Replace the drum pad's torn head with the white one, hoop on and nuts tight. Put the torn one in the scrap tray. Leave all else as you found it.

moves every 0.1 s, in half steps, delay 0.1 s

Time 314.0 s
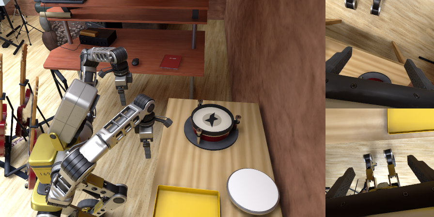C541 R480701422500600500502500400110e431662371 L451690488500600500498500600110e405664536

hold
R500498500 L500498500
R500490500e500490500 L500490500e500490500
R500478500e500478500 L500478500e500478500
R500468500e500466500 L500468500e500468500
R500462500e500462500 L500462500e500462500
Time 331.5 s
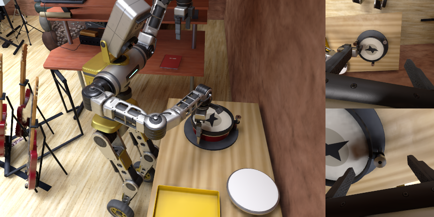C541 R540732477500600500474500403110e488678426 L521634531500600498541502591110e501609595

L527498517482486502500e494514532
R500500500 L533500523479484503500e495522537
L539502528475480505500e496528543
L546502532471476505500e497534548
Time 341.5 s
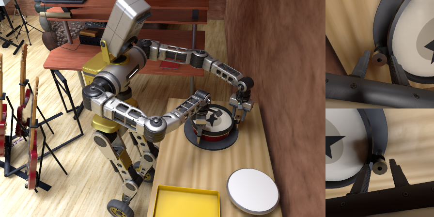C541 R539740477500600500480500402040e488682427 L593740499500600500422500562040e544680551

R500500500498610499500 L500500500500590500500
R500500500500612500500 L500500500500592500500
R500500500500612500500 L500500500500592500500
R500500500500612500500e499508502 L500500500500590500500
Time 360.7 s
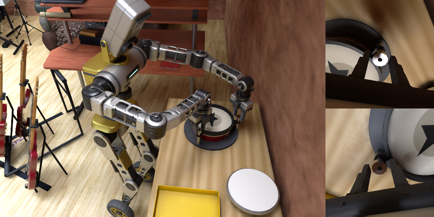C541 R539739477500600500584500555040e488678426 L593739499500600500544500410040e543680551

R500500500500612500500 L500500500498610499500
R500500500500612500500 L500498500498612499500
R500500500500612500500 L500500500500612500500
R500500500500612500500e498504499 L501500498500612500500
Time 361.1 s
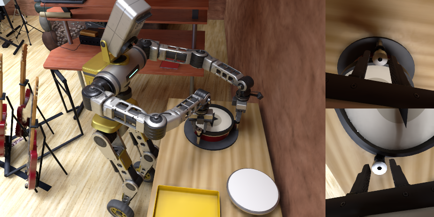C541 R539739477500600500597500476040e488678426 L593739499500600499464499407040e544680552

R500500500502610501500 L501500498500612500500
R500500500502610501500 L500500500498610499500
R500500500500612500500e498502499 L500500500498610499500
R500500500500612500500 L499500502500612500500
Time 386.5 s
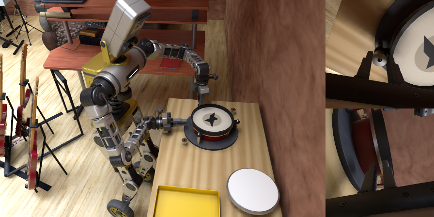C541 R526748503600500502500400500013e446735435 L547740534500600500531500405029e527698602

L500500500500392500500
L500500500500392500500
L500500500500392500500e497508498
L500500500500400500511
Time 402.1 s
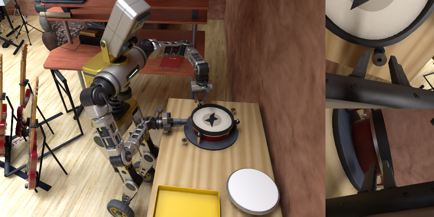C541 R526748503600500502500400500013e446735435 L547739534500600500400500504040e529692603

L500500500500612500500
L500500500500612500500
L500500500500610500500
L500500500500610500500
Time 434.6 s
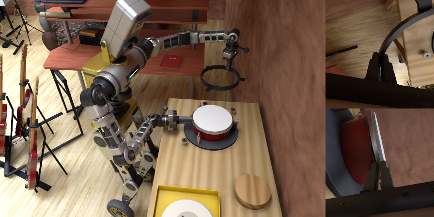C541 R533744503600500502500400500007e450734436 L595720588500600500439500421007e528679610

R500518500
R499516502e505498503
R499510502
R500504500500500500511
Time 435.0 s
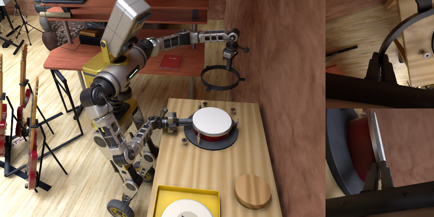C541 R533748503600500502500400500007e450734437 L595720588500600500439500421007e528679610

hold
hold
hold
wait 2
R474498500
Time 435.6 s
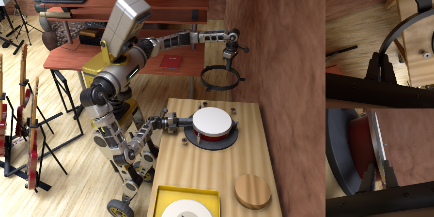C541 R533748503600500502500400500018e450734437 L595720588500600500439500421007e528679610

R449494498499498502500
R447472497493492515500
R464452496485484526500
R487458491478476534500e518462438
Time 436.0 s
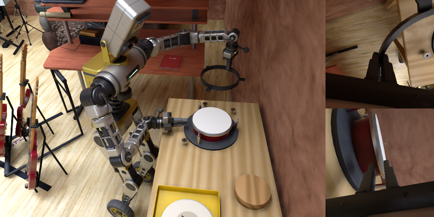C541 R525746502600505504505400502018e445734433 L595720588500600500439500421007e528679610

R502476482474472536500e537446436
R508486477472472536500
R507492478470472535507 L499498494
R503498481469472537500 L492500476
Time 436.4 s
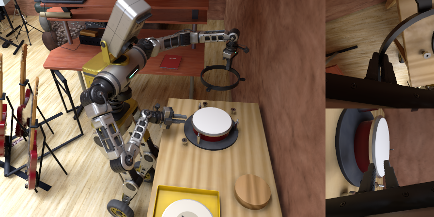C541 R524739499593532519527407523018e451724420 L595720588500600500439500421007e528679610

R501502479469472537512 L485502450
R497506479467470536500 L478504424
R495510478467470536507 L473504409
R495512478467470536500 L469506401
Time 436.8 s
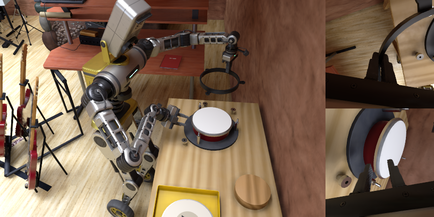C541 R524739495576560526542425551032e462708411 L592721578500600500439501421007e528680609

R495510478468470534504 L469506397
R494508477468468534500 L469506397
R492506476468464534500 L471504398
R491506473468462534500 L471504398
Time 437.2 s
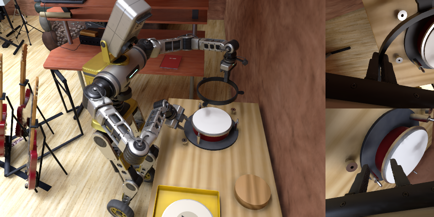C541 R524741490553582523543451576043e470692409 L586722557500600501439501421007e532683602

R492506471467460533500 L469506397
R494506472468456532500 L468508398
R494510472471454531500 L473512406e522498448
R493522474474452529500 L480528432e514494466
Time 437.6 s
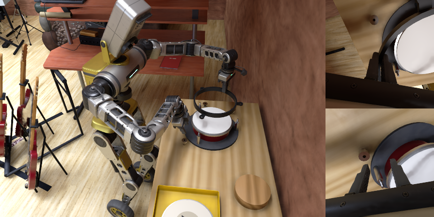C541 R522743483522597511521484596043e479678413 L579724532500600501439501421007e539686588

R494530477480450527500 L489544462e505508482
R495530482485458524500 L495550485
R499522487490470515500 L499540497
R497514493496484507500 L500522500
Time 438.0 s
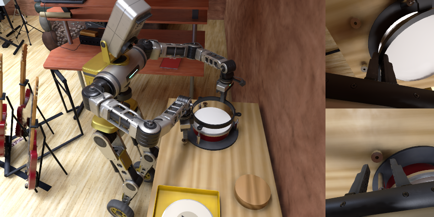C541 R521748479503600502494498600043e482678417 L577732525500600500439500421007e539688586

hold
hold
hold
L500500500497500501500
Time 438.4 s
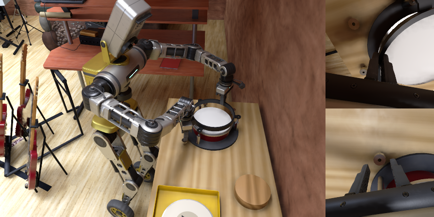C541 R521749478500600501486499599043e483678418 L577735525500600500439500421007e539689586

L500502500496502500500
L500504500
L498508499498500499500
L500510500
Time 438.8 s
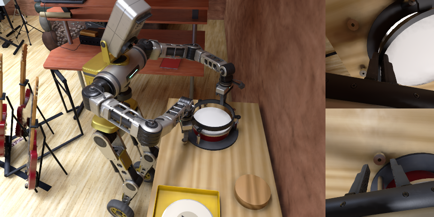C541 R521749478500600501487499599043e483678418 L577736525501600499438499422007e539689586

L500510500
L500510500
L498510499
L500510500
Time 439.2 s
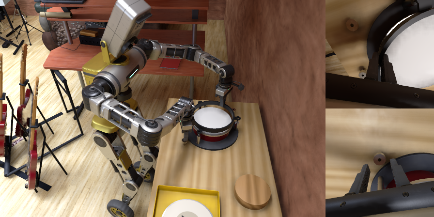C541 R521749478500600501487499599043e483678418 L577739525501600499438500421007e538690587

L500510500
L498510499
L498510499
L500510500
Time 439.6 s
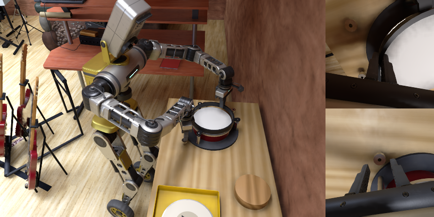C541 R521749478500600501487499599043e483678418 L577741525501600499438500421007e538691587

L500510500
L500510500
L498510499
L498510499
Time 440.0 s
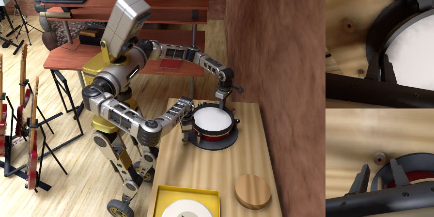C541 R521749478500600501487499599043e483678418 L577744525501600499438500421007e538692587

L500506500
hold
L500502500
hold
L500502500499500497528
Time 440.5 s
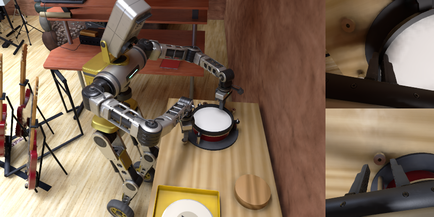C541 R521749478500600501487499599043e483678418 L577745525500600499438499421007e538693586

hold
hold
hold
L500496500
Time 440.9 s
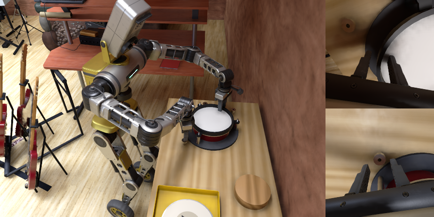C541 R521749478500600501487499599043e483678418 L576745525501600499438500421035e538693586

L500476500
L502450501500498500500
L511428505502484501500
L526422512501468503508
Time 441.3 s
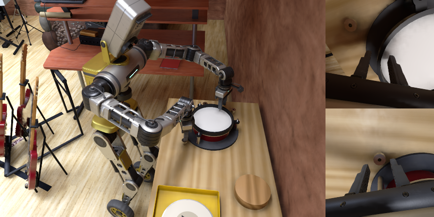C541 R521749478500600501487499599043e483678418 L577740525501600499439500421035e538691587

L554446527501452503500
L577484540501444503500
L578524538502448501500
L561552530500460500500
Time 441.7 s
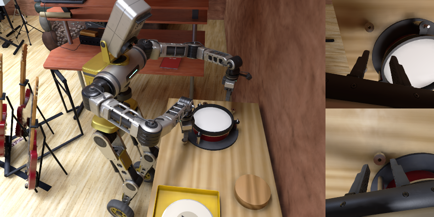C541 R521749478500600501487499599043e483678418 L587729530500600500467499406043e540686584

L537574519501478498500
L518582509501492498500
L506572502501498498500
L503552502
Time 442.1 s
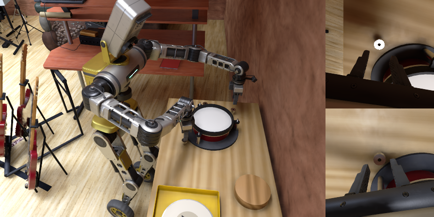C541 R521749478500600501487499599043e483678418 L596742535499600500486500401043e540690580

L502526501
hold
hold
R500522500499510502500 L500522500500496500500
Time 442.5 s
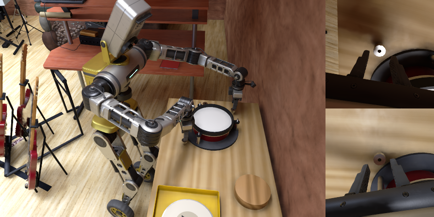C541 R521749478500600501487499599043e483678418 L597749535500600500486500401043e540692579

R500544500499518502500 L499544502500494500500
R500548500500514500500 L500550500
R500538500 L500538500
R500522500 L500520500
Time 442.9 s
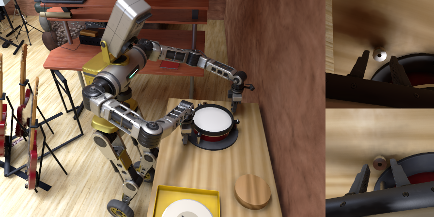C541 R521756478500600500495500600043e483682419 L597756535500600500489500401043e539695578

R500508500498500499475 L500508500498500499475
R500502500 L500502500
L500500500500500500500
L500500500
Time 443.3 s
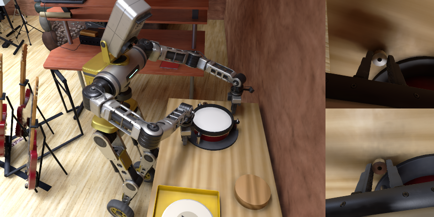C541 R521759478500600500496500600028e483684420 L596759535500600500488500401029e539696578

hold
hold
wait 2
R500478500 L500476500
R500454500 L500448500
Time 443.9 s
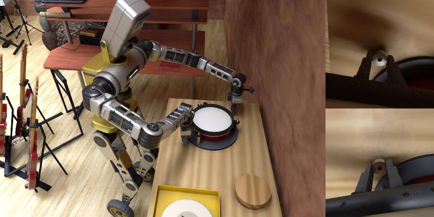C541 R521759478500600500496500600028e483684420 L596759535500600500488500401029e539696578

R500430500 L500422500
R500418500e501450491 L500410500500498500500
R507410500502496501500 L499404490500486500500
R520412499502486501500 L499410480500468500500
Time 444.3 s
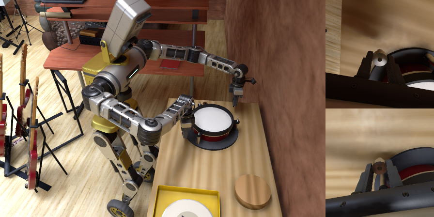C541 R521743478500600500496500600028e483677418 L597742535500600500490500400029e540690580

R546434499500466500500 L497440465499442502500
R570458498500448500500 L495474452499422502500
R576482497500444500500 L494494446502412501500
R564498496500452500500 L495498445502410501500
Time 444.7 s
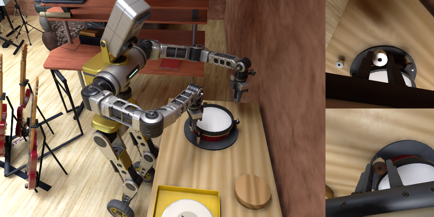C541 R532731477500600500468500595028e485670421 L596731527500600499535499406029e542686576

R540514497499470497500 L495498445500410500500
R517522499499488497500 L494498446500410500500
R503518499 L493498445500410500500
L495496445500410500500
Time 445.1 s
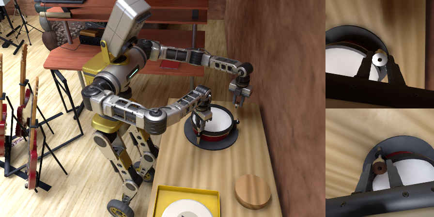C541 R540734477500600500451500587028e488672426 L594731513500600500590500456029e543686563

L495496445500410500500
R500500500 L496498447501412498500
L494500453500420500500
L494502461500434500500
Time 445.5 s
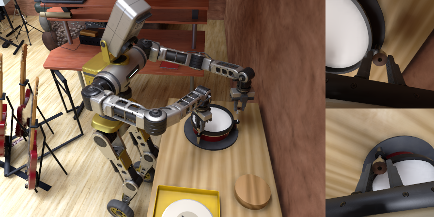C541 R540734477500600500451500587028e488672426 L593730503500600500599500511029e543686555

L497514475500458500500
L500524488500480500500
L501520498
R500500500
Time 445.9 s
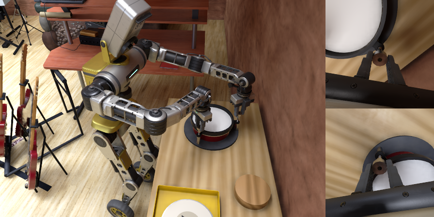C541 R540734477500600500451500587028e488672426 L593734499500600500593500537029e542686549

hold
hold
L500502500
R500502500
R500506500 L500506500
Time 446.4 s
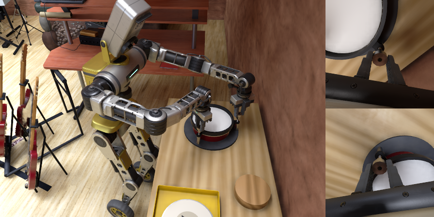C541 R540734477500600500451500587028e488672426 L593734499500600500593500537029e542687549

R500510500 L500508500
R500512500 L500512500
R500510500 L500512500
R500510500 L498512499
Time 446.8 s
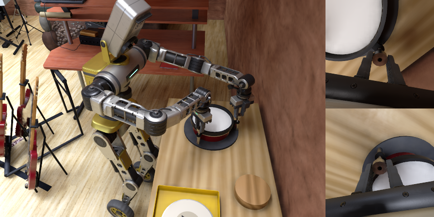C541 R539736477500600500451500587028e488673426 L593736499500600500593500536029e542688549

R500510500 L500510500
R500512500 L500512500
R500510500 L500510500
R500504500
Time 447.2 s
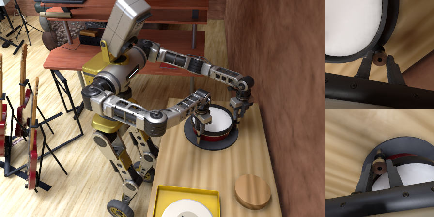C541 R539739477500600500452500588028e488674426 L593739499500600500593500536029e541689549

R500502500500498500500
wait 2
R500502500500542500500e500498500 L498502499500544500500
R500502500500586500500 L498502499500588500500
R500502500500606500500e500498500 L500502500500606500500
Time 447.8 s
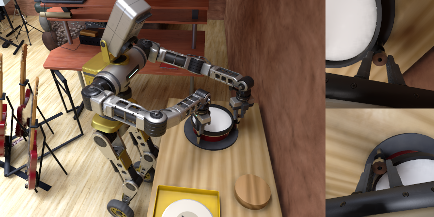C541 R539739477500600500471500596027e488674426 L593739499500600500599500516029e541688549

R500502500502606501500 L500502500500608500500
R500502500502608501500 L500502500500608500500
R500502500502608501500e500502500 L500502500500608500500
R500502500502608501500 L500502500500606500500e500502500
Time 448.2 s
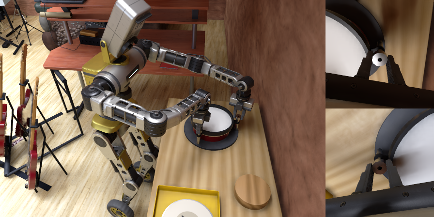C541 R539739477500600500547500588027e488674426 L593739499500600500581500442029e542687549

R502502501502608501500 L500502500500606500500
R502502501502608501500 L500502500500608500500
R502502501500608500500e498502499 L500502500500608500500
R502502501500608500500 L501502498499608502500
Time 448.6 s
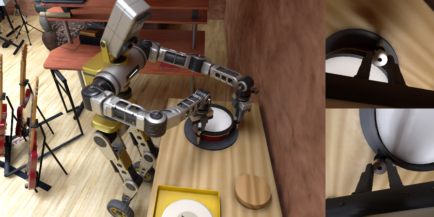C541 R539739477500600500596500528027e488675426 L593739499500600500516500401029e542687550

R502502501500608500500e498502499 L501502498500608500500
R502502501501608498500 L501502498500606500500
R502502501501606498500e502500501 L501502498500606500500
R502502501500606500500 L501502498500608500500
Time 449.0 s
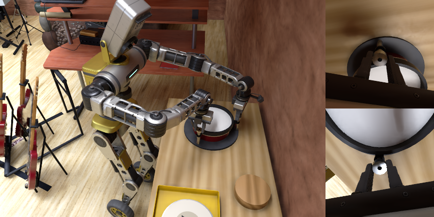C541 R539739477500600500587500452027e488675426 L593739499500600500442500419029e542685550

R502504501500608500500 L501502498499608502500
R502504501501608498500e502500501 L499502497499608502500
R502504501501608498500 L499502497500608500500
R503504499500608500500 L499502497499606502500
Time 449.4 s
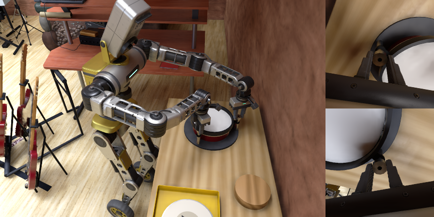C541 R539739477500600500518500402027e488675426 L593739499500600500400500494029e543684550

R503504499500608500500 L499502497499606502500
R503504499501608498500 L499502497499608502500
R503504499500608500500e498502499 L499502497499608502500
R503504499500608500500 L499502497499608502500
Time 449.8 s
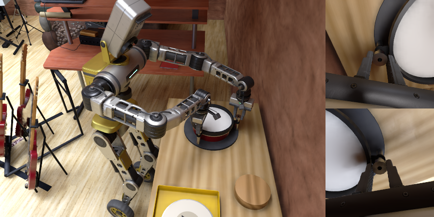C541 R539739477500600500451500413027e488677426 L593739499500600500419500559029e543683551

R503504499500608500500 L498502499499608502500
R503504499500608500500e500500500 L498502499500608500500
R503504499500600500513 L498504499500600500511
R503504499500564500500 L498504499500562500500
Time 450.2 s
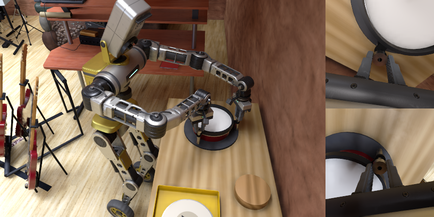C541 R539739477500600500404500473027e488677426 L593739499501600500485500599030e543682551

R501504498500524500500 L500502500500524500500
L500498500
R500498500498492499500 L500498500500492500500
R500500500500456500500 L500498500500454500500
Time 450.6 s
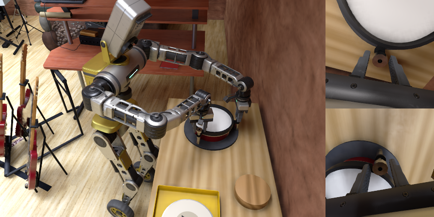C541 R539739477500600500400500492040e488677426 L593739499500600500503500600040e543682551

R500500500500416500500 L500500500500414500500
R500500500500396500500 L500500500500396500500
R500500500500390500500e502490501 L500500500500392500500
R500500500500390500500 L500500500500390500500
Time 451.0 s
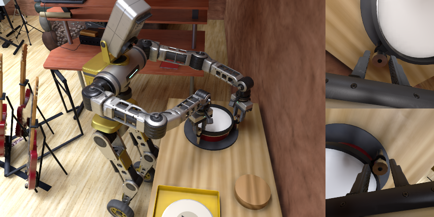C541 R539739477500600500423500437040e488677427 L593739499500600500445500584040e543682551

R500500500500392500500 L500500500500390500500
R500500500500392500500 L500500500500392500500
R500500500500390500500 L500500500500392500500e497512498
R500500500500390500500 L500502500500390500500
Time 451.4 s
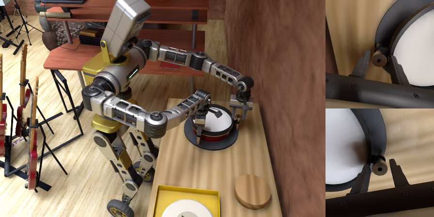C541 R539739477500600500492500400040e488676427 L593739499500600500402500519040e543683551

R500500500500392500500e502492501 L500502500500390500500
R500500500500392500500 L500500500500392500500
R500500500500390500500 L500500500500392500500
R500500500500390500500 L500500500500390500500
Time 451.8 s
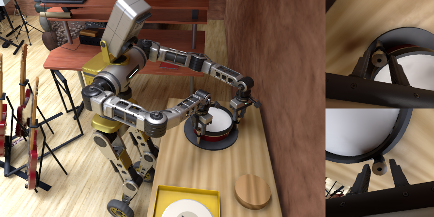C541 R539739477500600500566500425040e488675426 L593739499500600500418500442040e542685550

R500500500500392500500e500496500 L500500500500390500500
R500500500500392500500 L500500500500392500500
R500500500500390500500 L500500500500392500500
R500500500500390500500e502492501 L500500500500392500500
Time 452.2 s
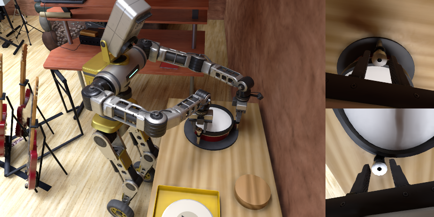C541 R539739477500600500600500495040e488675427 L593739499500600500485500401040e542686550

R500500500500392500500 L500500500500390500500
R502498501500392500500 L500500500500390500500
R500500500500390500500 L500500500500392500500
R500500500501390498500 L500500500500392500500
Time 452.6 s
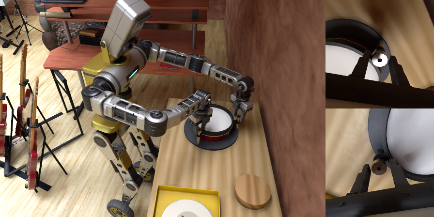C541 R540739477500600500573500569040e489674427 L593739499500600500561500420040e542687550

R500500500501392498500e498494496 L500500500500390500500
R500500500500392500500 L500500500500390500500
R500500500500390500500 L500500500500392500500
R500502500500390500500 L500502500500392500500
